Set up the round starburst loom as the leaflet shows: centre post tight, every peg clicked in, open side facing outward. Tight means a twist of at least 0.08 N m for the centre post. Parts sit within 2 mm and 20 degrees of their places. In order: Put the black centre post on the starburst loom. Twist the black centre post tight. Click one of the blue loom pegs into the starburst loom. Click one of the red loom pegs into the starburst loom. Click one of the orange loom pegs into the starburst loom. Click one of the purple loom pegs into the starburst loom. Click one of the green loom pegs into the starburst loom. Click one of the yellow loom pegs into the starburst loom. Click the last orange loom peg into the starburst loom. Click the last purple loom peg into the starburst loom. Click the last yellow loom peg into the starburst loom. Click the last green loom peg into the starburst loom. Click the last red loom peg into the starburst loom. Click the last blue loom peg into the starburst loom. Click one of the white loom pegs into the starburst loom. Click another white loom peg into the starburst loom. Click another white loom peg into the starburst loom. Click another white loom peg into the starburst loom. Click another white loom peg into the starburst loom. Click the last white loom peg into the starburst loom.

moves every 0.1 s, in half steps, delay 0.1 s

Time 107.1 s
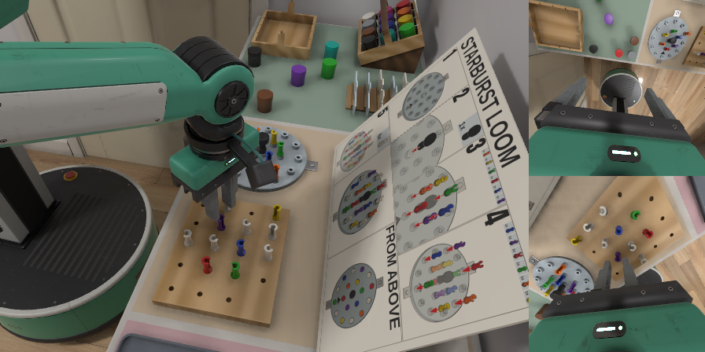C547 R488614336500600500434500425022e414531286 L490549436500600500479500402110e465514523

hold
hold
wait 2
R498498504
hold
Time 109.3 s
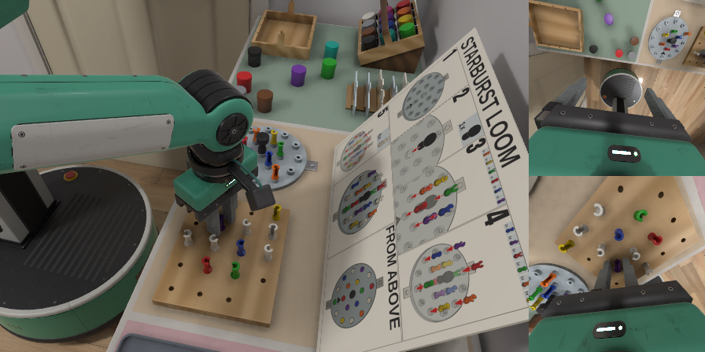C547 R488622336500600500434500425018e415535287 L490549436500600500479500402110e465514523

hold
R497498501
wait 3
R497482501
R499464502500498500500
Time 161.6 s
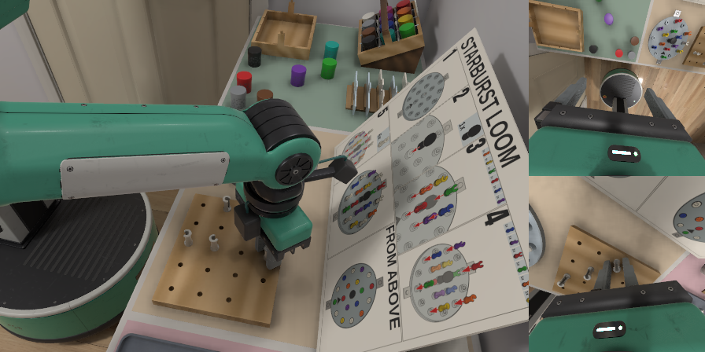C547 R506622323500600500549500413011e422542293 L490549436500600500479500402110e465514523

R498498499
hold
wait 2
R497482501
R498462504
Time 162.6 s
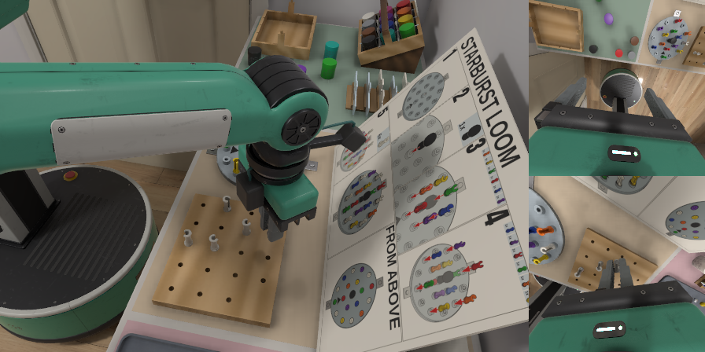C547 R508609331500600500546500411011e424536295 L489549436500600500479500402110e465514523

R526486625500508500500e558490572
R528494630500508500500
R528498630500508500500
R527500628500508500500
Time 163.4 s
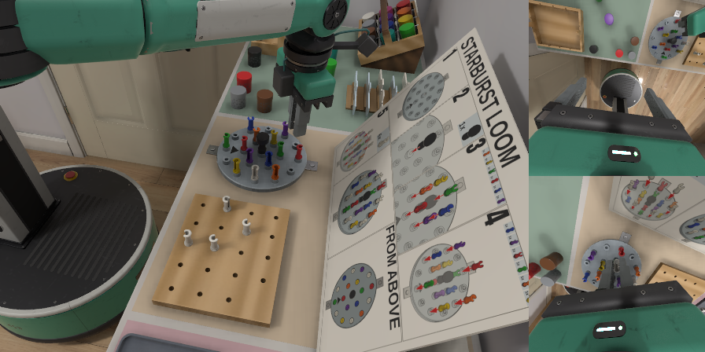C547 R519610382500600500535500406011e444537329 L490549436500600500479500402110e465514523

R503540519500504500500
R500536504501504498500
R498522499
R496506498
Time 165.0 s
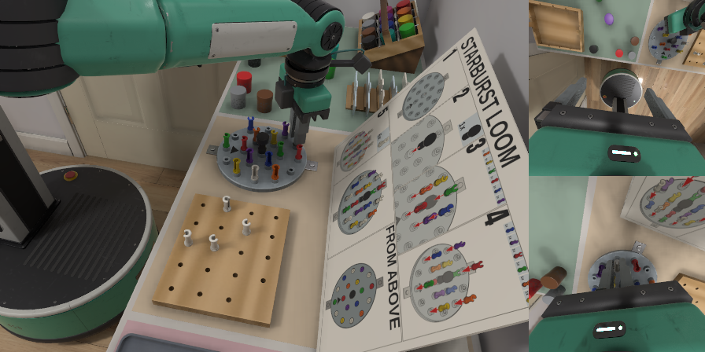C547 R520620384500600500533500405011e445543332 L489549436500600500479500402110e465514523

R496518498
R496522498
hold
hold
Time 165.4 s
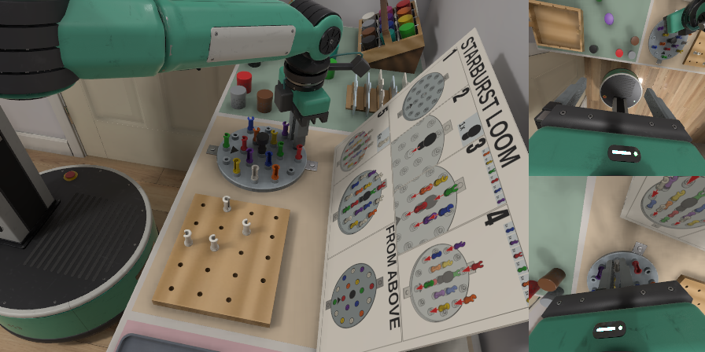C547 R520621384500600500533500405011e445544332 L489549436500600500479500402110e465514523

hold
R496504498
R496498498500500500511
hold
hold
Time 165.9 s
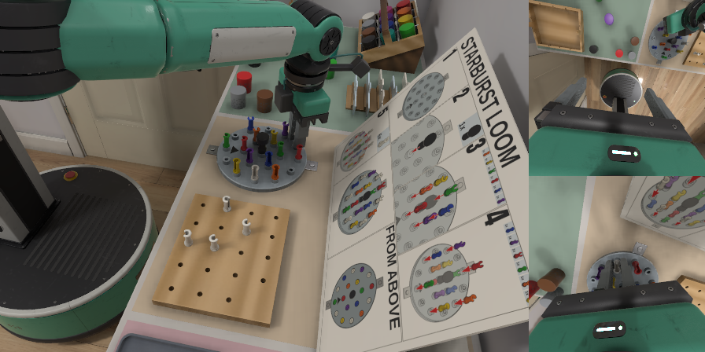C547 R520621384500600500533500405022e445544332 L490549436499600500479500402110e465514523

hold
R498494499
R498480499
R496462498
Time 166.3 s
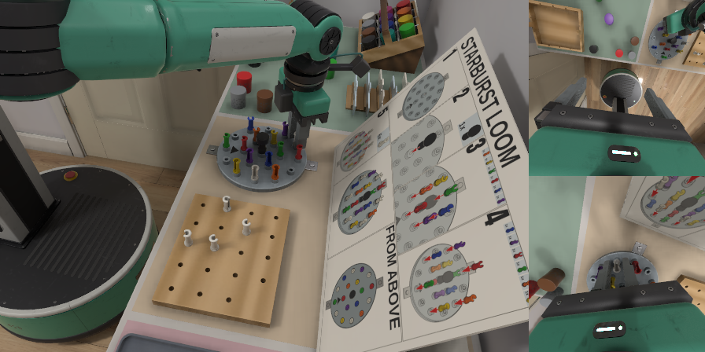C547 R520620384500600500533500405022e445543332 L490549436500600500479500402110e465514523

R493444495
R487438485500502500500
R465452460499504502500e479464454
R445474432499506502500
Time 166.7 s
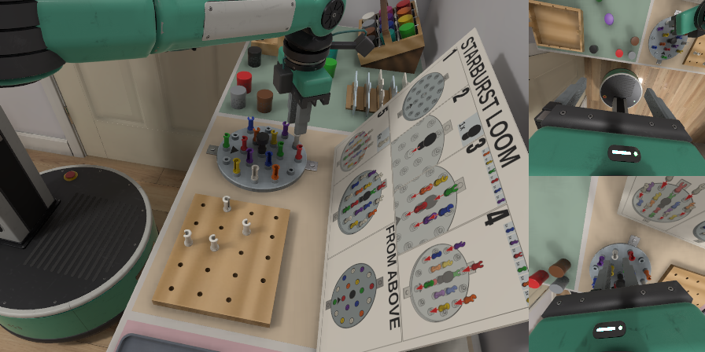C547 R518610382501600500532500405022e444538329 L490549436500600500479500402110e465514523

R427490407500506500500
R418496394502506501500
R413498390502506501500
R413498390499506502500
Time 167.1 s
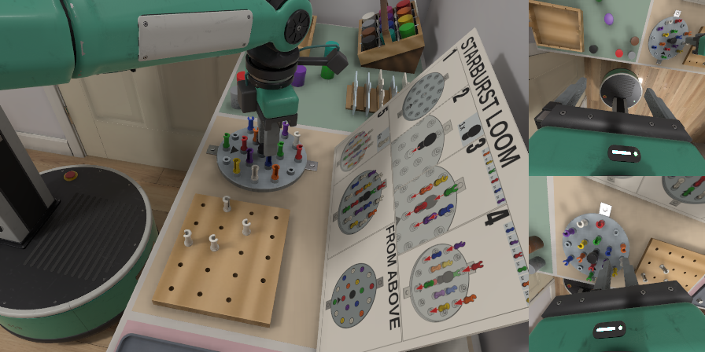C547 R501608360501600500527500404022e429532303 L490549436500600500479500402110e465514523

R414500392499504502500
R413502394499504502500e413494416
R418510398500504500500
R428520409500504500500
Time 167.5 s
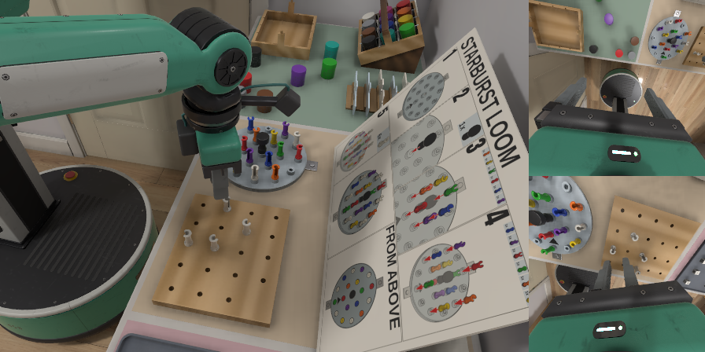C547 R484608338501600500524500403022e410531284 L489549436500600500479500402110e465514523

R449528438499504502500
R474530469
R491520491
hold
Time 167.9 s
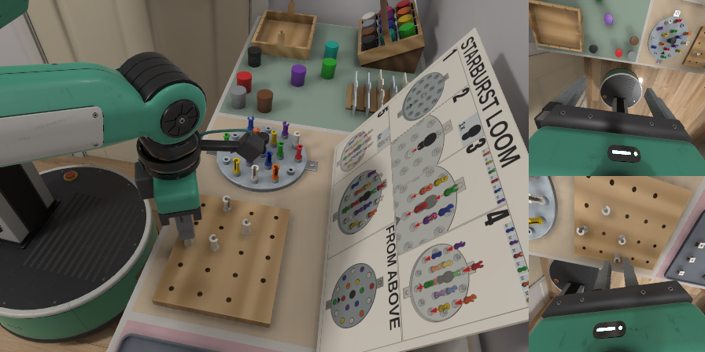C547 R477614329500600500522500403022e403534278 L490549436500600500479500402110e465514523

hold
hold
hold
hold
R499498502
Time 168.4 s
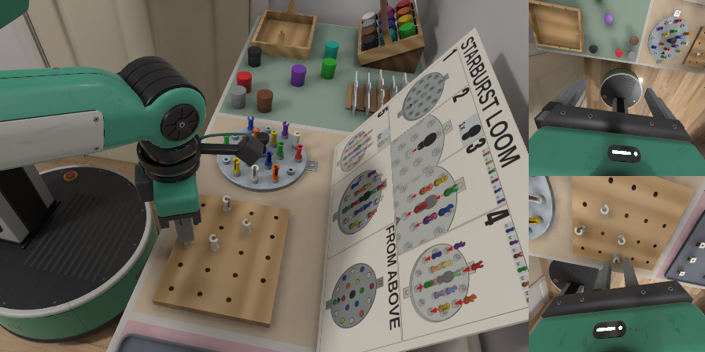C547 R477614329500600500522500403022e403534278 L490549436500600500478500402110e465514523

hold
R499498502
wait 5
R497508501
R497518501
R497526501
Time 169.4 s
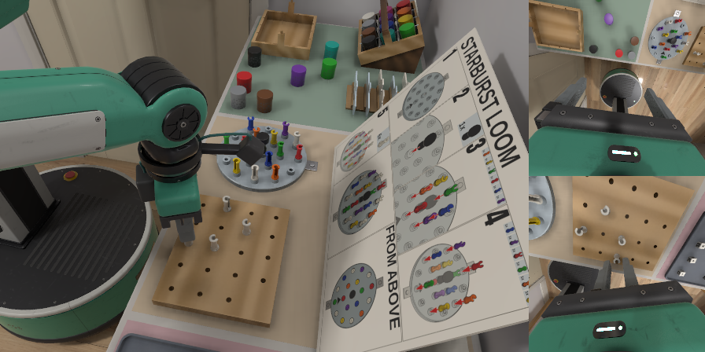C547 R477616329500600500522500403022e403535278 L489549436500600500479500402110e465514523

R499528502
R497526501
R497516501
R497506501
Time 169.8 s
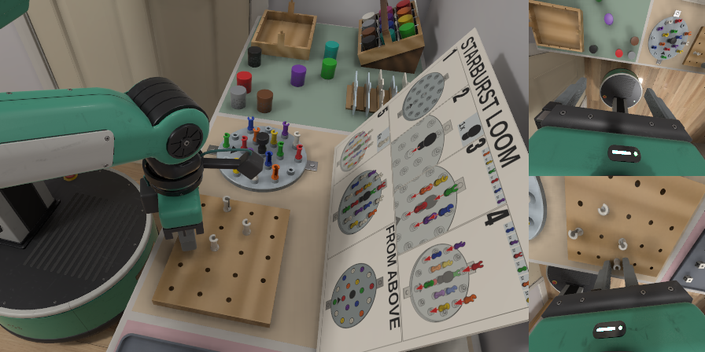C547 R477621329500600500522500403022e404537279 L490549436500600500479500402110e465514523

hold
hold
R499498502500500500478
hold
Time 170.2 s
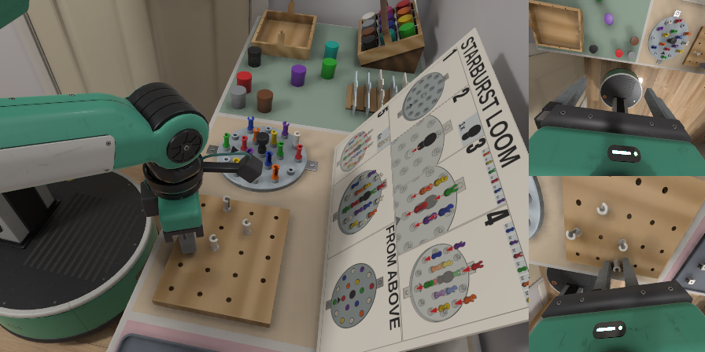C547 R477622329500600500522500403021e404537279 L490549436500600500479500402110e465514523

hold
R498498499
hold
hold
hold
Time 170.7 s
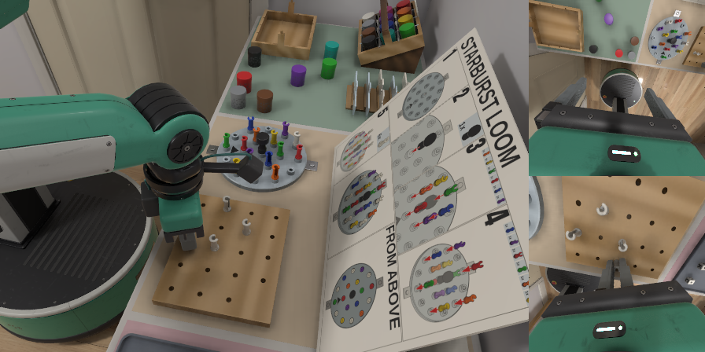C547 R477622329500600500522500403011e404537279 L490549436500600500479500402110e465514523

R497480501
R499460506e503480503
R506442531500494500500e518470514
R513438565500486500500
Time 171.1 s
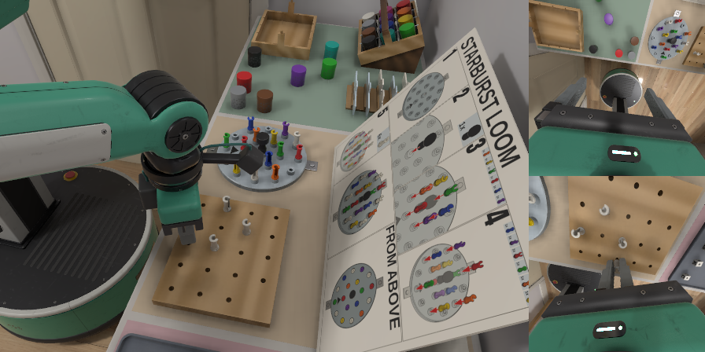C547 R477615331500600500524500403011e404534279 L489549436500600500479500402110e465514523

R524454600500480500500
R530480625500480500500
R533496637500480500500
R532502635500478500500e587500586
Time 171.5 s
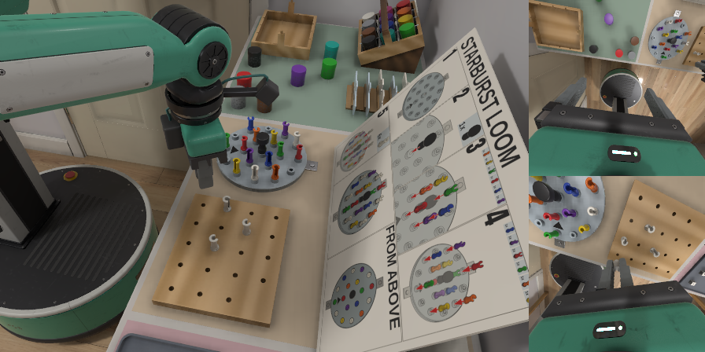C547 R484609355500600500538500407011e420531292 L490549436500600500479500402110e465514523

R526510610500480500500
R517520580501484498500
R508534541501486498500
R501538512501490498500
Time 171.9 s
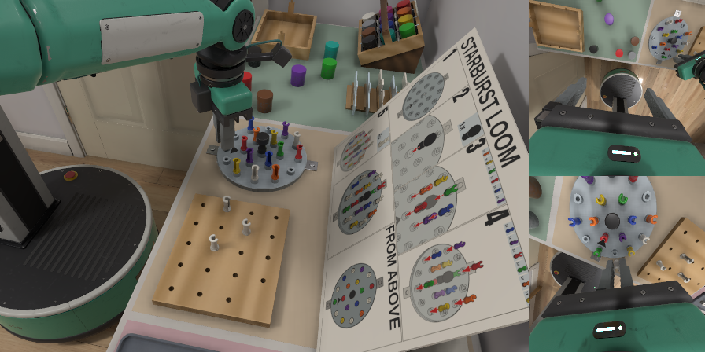C547 R488614373500600499549499413011e431533304 L490549436500600500478500402110e465514523

R498524499
hold
hold
hold
hold
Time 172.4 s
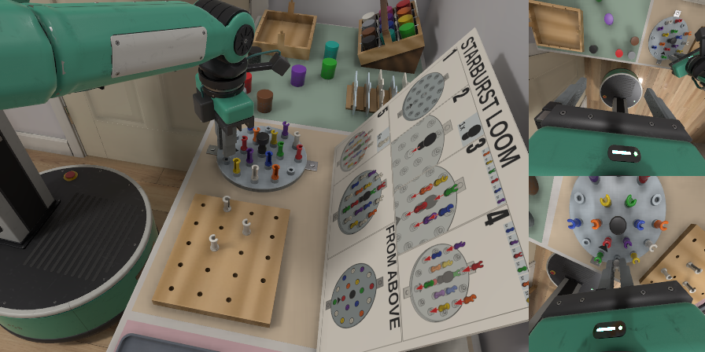C547 R488617373500600500551499414011e431535304 L490549436500600500479500402110e465514523

R498500499
hold
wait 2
R496498498
hold
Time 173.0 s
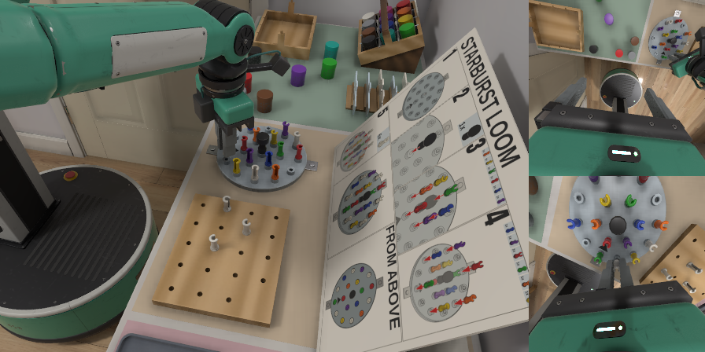C547 R488617373500600500551500414011e431535304 L490549436500600500479500402110e465514523

hold
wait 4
R497504501
R497508501
R498510499
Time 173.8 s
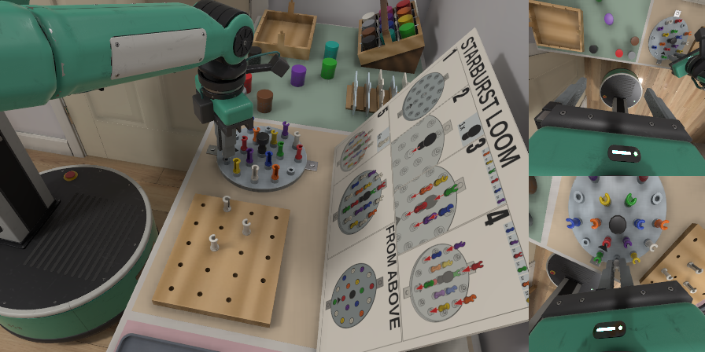C547 R488618373500600500551500414011e431536304 L490549436500600500479500402110e465514523

R500510500
R498512499
R498516499
R498520499
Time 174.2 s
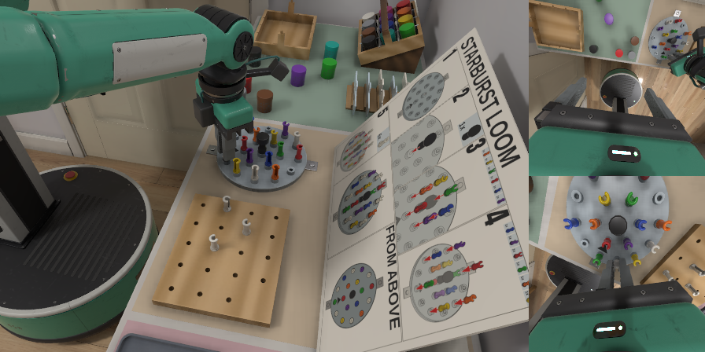C547 R488620373501600500551499414011e431537304 L489549436500600500479500402110e465514523

R498522499
hold
hold
R496506498
R496502498501498503511
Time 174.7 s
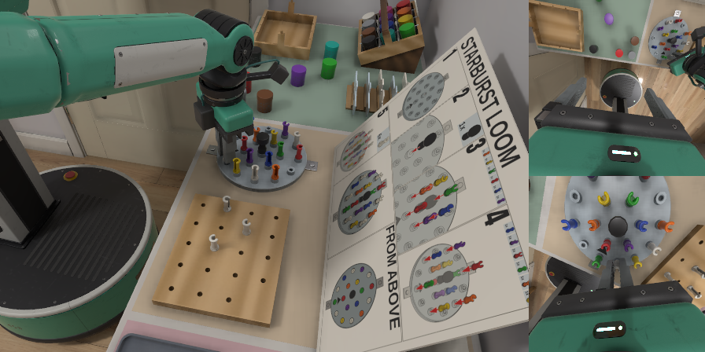C547 R488621373501600500551499414011e431538305 L489549436500600500479500402110e465514523

R496500498
R498496499500500500500
hold
R497494501
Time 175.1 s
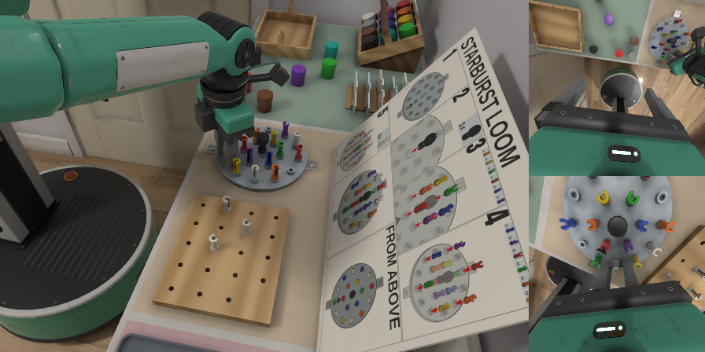C547 R488621373500600500551500414022e431538304 L490549436500600500478500402110e465514523

R497482501
R498466499
R498448495
R497440488
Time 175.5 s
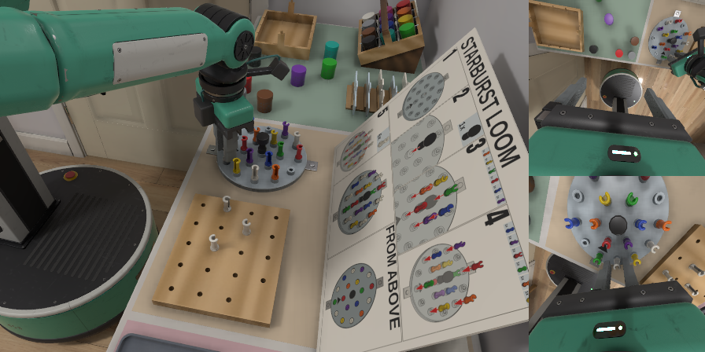C547 R488617373500600500551500414022e430535303 L490549436500600500479500402110e465514523

R496452459e476472474
R496472426500498500500
R496488395
R495494378500498500500
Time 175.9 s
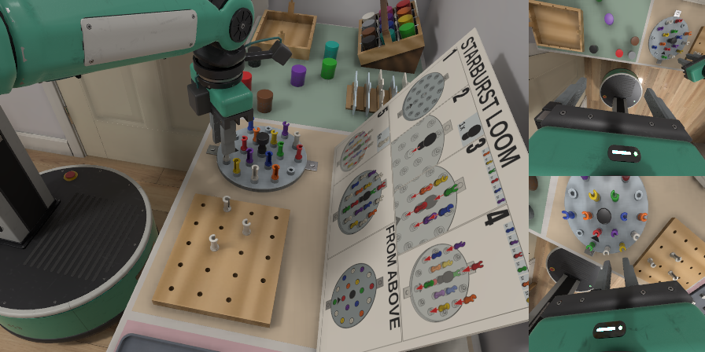C547 R487608362500600500552500415022e423531295 L490549436500600500479500402110e465514523

R494498370
R494502375
R494510395e457508464
R496516420500498500500e471510476
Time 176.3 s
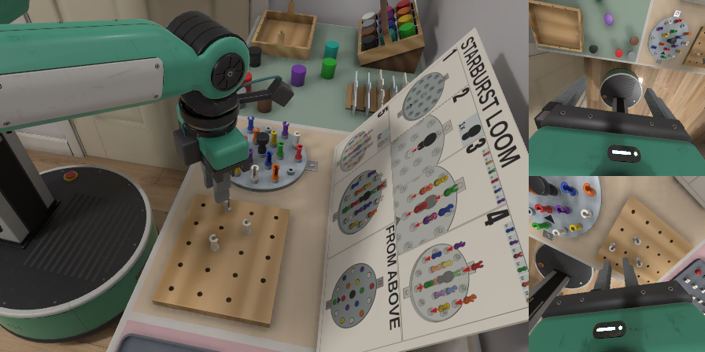C547 R487609335500600500553500415022e410533284 L489549436500600500479500402110e465514523

R499524454e489510491
R498528484e504512502
R498518499e505512502
hold
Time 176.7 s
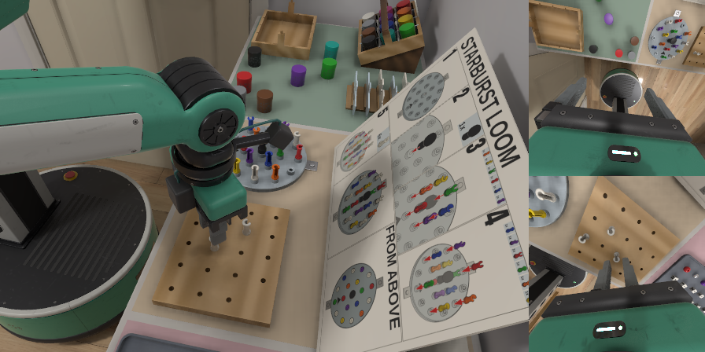C547 R487614327500600500553501415022e408535282 L490549436500600500479500402110e465514523

hold
hold
R499498502
hold
hold
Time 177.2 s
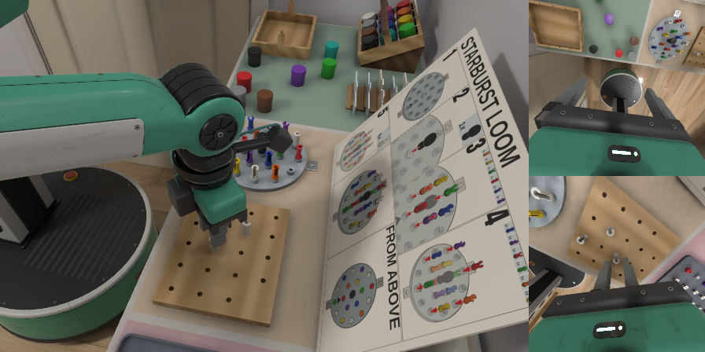C547 R487614327500600500553500415022e408535282 L490549436500600500479500402110e465514523

hold
hold
R498496504
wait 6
R497508501
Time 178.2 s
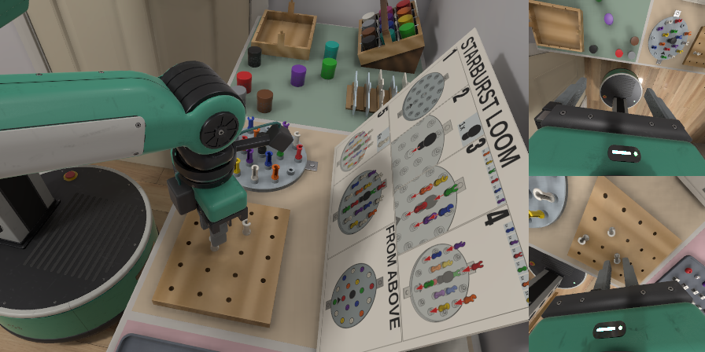C547 R487614327500600500553500415022e409535282 L490549436500600500479500402110e465514523

R497518501
R497528501
R500530500
R497526501
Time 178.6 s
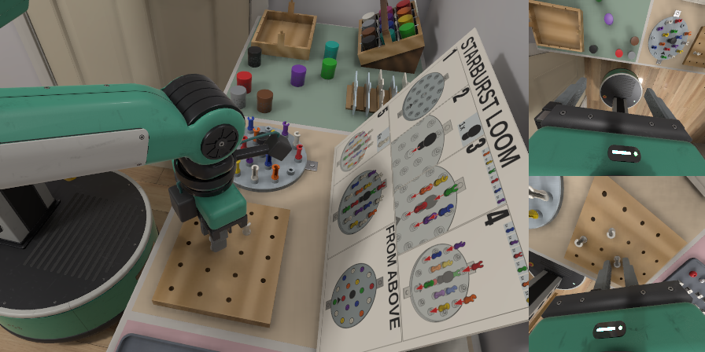C547 R487619327500600500553500415022e409536282 L490549436500600500479500402110e465514523

R497516501
R497506501
hold
hold
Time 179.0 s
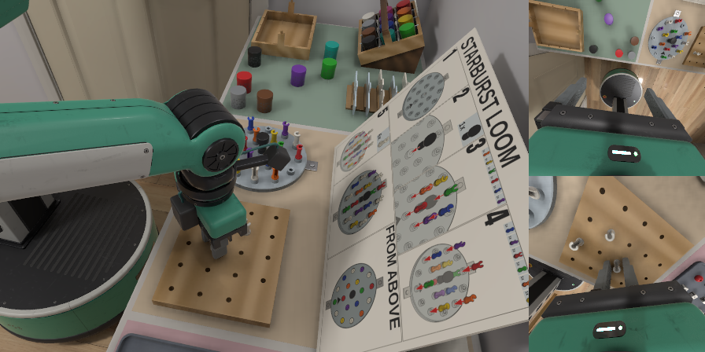C547 R486622327500600500553500415022e409538282 L490549436500600500479500402110e465514523

R499498502498500499478
hold
R499498502500500500500
hold
hold
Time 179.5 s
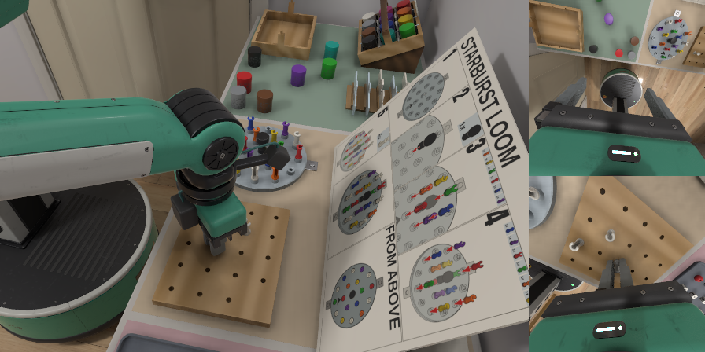C547 R487622327500600500553500415011e410538283 L490549436500600500479500402110e465514523

hold
R497480501
R498458504500498500500
R502436514500488500500
